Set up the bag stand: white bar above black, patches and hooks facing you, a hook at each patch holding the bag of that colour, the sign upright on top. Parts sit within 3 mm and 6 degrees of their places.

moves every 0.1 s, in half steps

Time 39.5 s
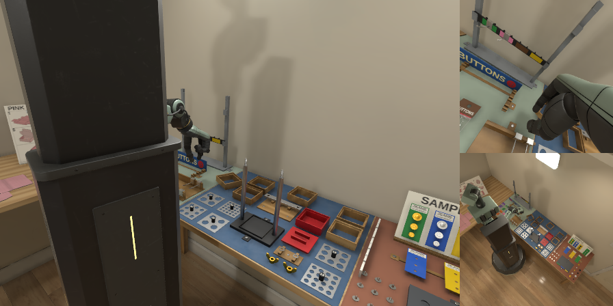C521 R467606503499600501569500572009t519537649i521576651m508552589r487548579e408557403

R499520477
R499510490
hold
hold
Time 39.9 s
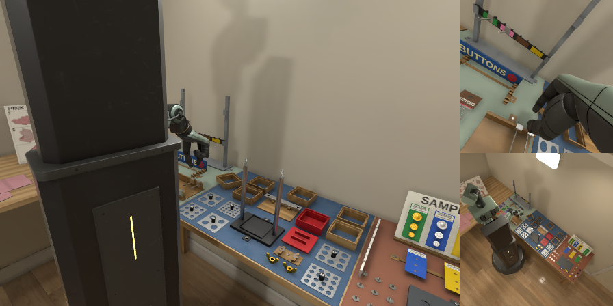C521 R467609500499600500569500572009t519537649i521576651m508552589r487548579e407557400

hold
R498518499
R497538496
R495558493
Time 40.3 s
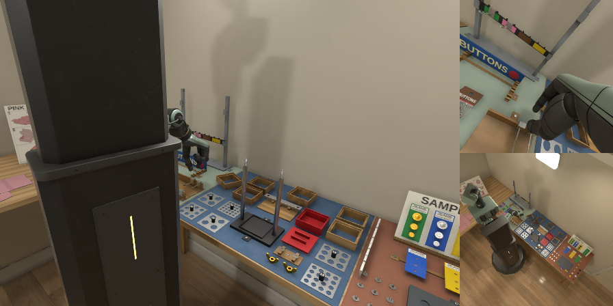C521 R466614499499600500569500572009t519537649i521576651m508552589r487548579e406557400

R493568492499500497500
R494560494
R497542496
R500520500
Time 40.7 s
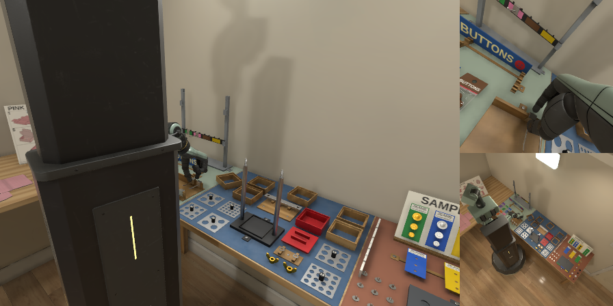C521 R465626498500600499569500572009t519537649i521576651m508552589r487548579e406556399

R500506500
hold
hold
Rt500501500i500497500
Rt500504500i500494500
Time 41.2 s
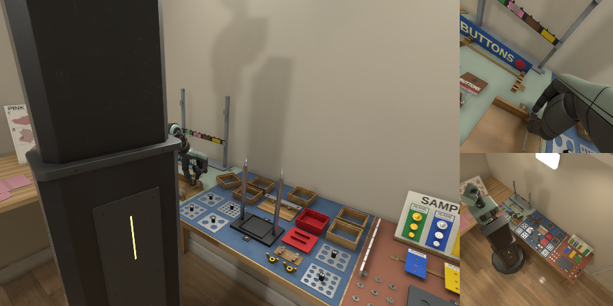C521 R466626498500600500569500572008t519537649i521575651m508552589r487548579e406556399

Ri500494500
Rt500504500i501493500
Rt500499500i501493500
Rt500501500i501496500
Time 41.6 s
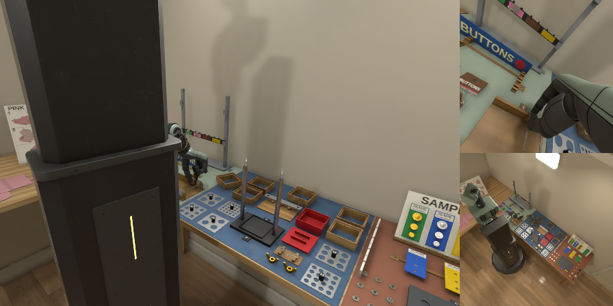C521 R466626498500600500569500572002t519540649i521569651m508552589r487548579e406556399

Rt501505498i501494497m500500499
Rt501511497i501490496m500500496r500500497
R498498499t501514496i502487495r500500496
R500480500m500500496
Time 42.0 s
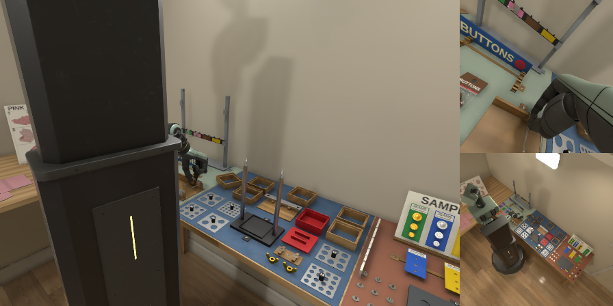C521 R465626498500600500569500572000t519541648i522568650m508552586r487548577e406556399

R500464500m500500496r500500497
R501460507m500500496r500500497
R501460519m500500496r500500497
R504450539m500500496r500501497
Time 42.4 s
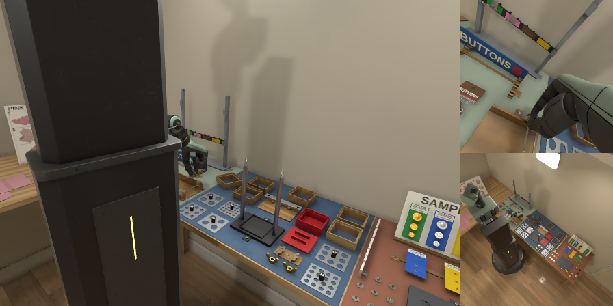C521 R466617500500600500569500572000t519541648i522568650m508553581r487548573e407557400

R507442558r500501497
R509438576m500500497r500501497
R510438583
R511442584m500501498r500501498
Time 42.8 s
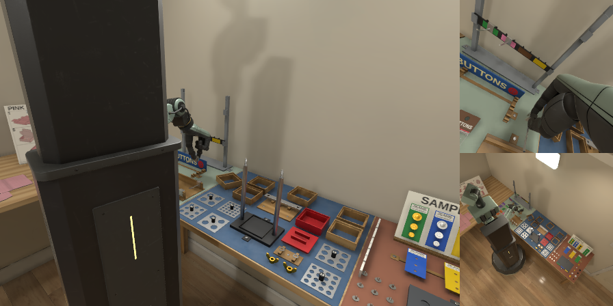C521 R467604515500600500569500572000t519541648i522568650m508553577r487549569e413556413

R511444588
R510452590
R511456593499500502500t502512496r500502499
R514464596
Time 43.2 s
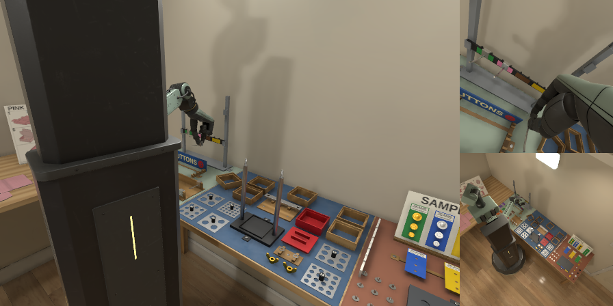C521 R470593536500600499569501572000t519541648i522568650m508554576r487551568e421552433

R514470599
R515478597
R515486593500500500500
R512496570
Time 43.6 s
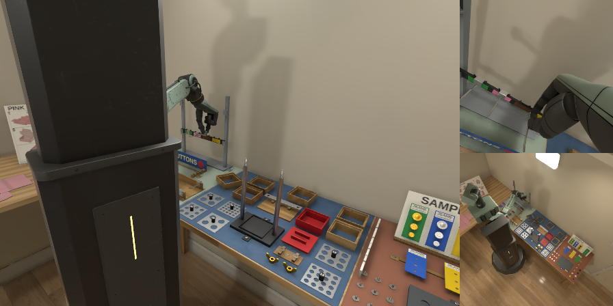C521 R473588557499600498569502572000t519541648i522568650m508554576r487552567e427542453

R508502548
R504504523
hold
hold
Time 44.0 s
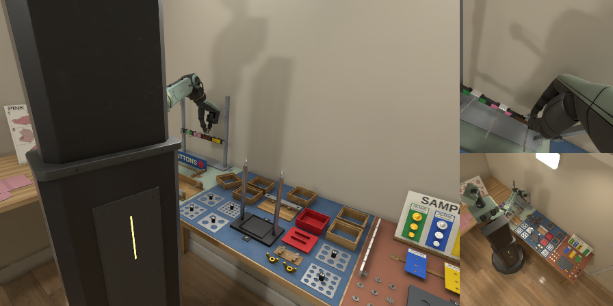C521 R474589564499600498569502572000t519541648i522568650m508554576r487552567e429538459

hold
hold
R499512502
R501522503502500501500
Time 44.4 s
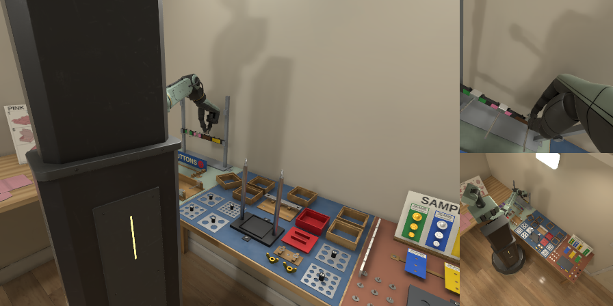C521 R474590564499600498569502572000t519541648i522568650m508554576r487552567e428539459

R501526503
R500526500
R498522499
R498518499
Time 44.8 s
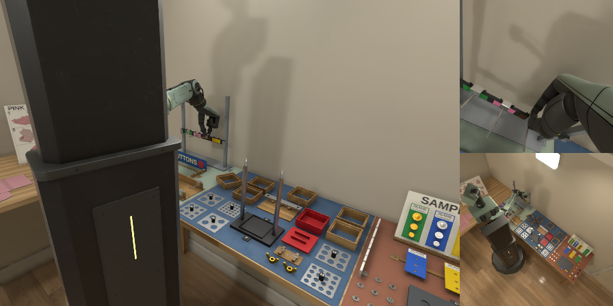C521 R474595564499600499569502572000t519541648i522568650m508554576r487552567e429539459

R500510500
hold
hold
Rt502509498i502490497
Rt501503499i501497499
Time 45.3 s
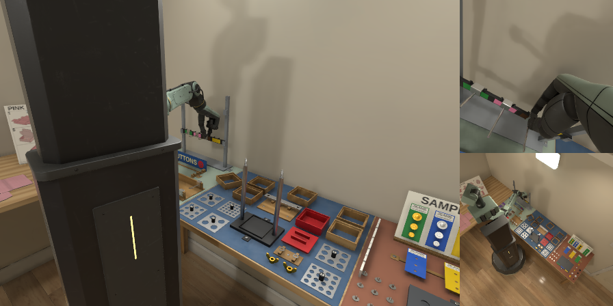C521 R474596564499600499569501572001t520541648i522568651m508554576r487552567e429539459

Rt500499500i500501500
hold
Rt500499500
Ri500501500
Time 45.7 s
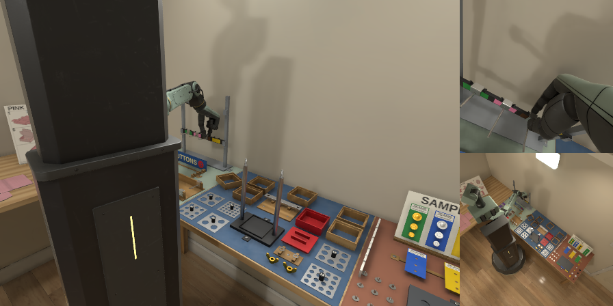C521 R474596564499600499569501572003t520539648i522569651m508554576r487552567e429539459

Rt500497500i499503500
Rt500495500i499507499m500500502r500498503
Rt500494500m500497505r500497507
Rt500497500m500499508r500497508
